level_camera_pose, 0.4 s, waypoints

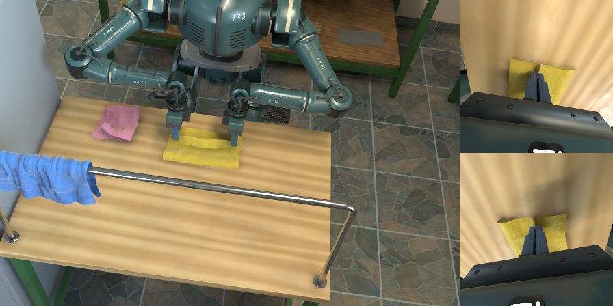R -82 1382 1133, -2 98 -18, 11 18 98, 2. L 111 1382 1118, -2 99 -17, -12 -17 -98, 2. Base. Camera 2210, 6 79 61, 100 -7 0
R479846533498598482511518598002 L528846529498599483488483402002 B500500500

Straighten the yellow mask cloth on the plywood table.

R479846533498598482511519598000 L528846529498598482488482402000
